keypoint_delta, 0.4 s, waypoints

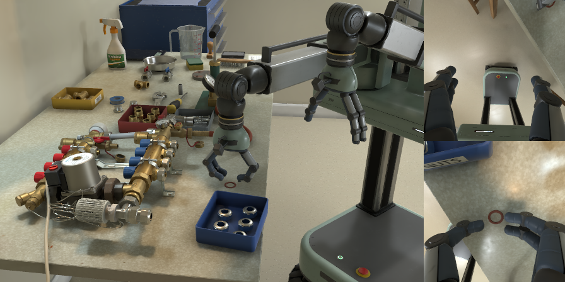R 42 583 995, 1 100 0, -92 1 39, 31, tips 0 -25 129, 12 24 131, -12 23 130. L 275 432 980, 0 100 0, -60 0 80, 126, tips 0 75 145, 12 -74 147, -12 -74 147. Camera 1361, 0 43 90, 100 1 0

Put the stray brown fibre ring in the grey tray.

R499520500495500502504500499t500500500i500500500m500500499 L500500500
